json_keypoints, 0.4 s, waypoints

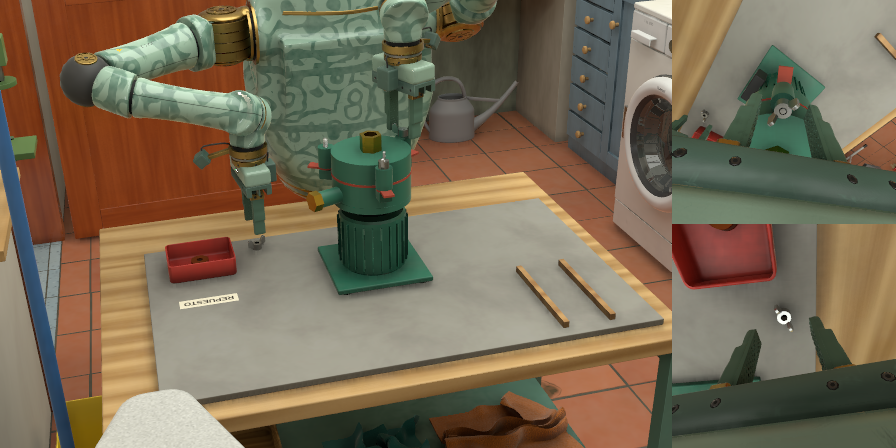R 352 -245 71, -1 0 -100, -99 -12 1, 54. L 451 15 259, -1 0 -100, 92 40 -1, 48. Base. Camera 1910 -436 836, -87 19 -45, 24 97 -4
{"right": {"points": [353.2, -245.9, 191.0, 388.9, -241.0, 70.7, 315.5, -249.7, 71.4]}, "left": {"points": [451.7, 14.1, 378.7, 481.9, 28.0, 258.5, 419.7, 1.1, 258.9]}, "base": [0.0, 0.0, 0.000]}

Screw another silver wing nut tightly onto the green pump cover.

{"right": {"points": [353.4, -246.0, 191.2, 389.0, -241.1, 71.0, 315.7, -249.7, 71.5]}, "left": {"points": [452.1, 14.9, 379.0, 462.7, 46.9, 259.0, 439.4, -16.8, 259.1]}, "base": [0.0, 0.1, 0.000]}
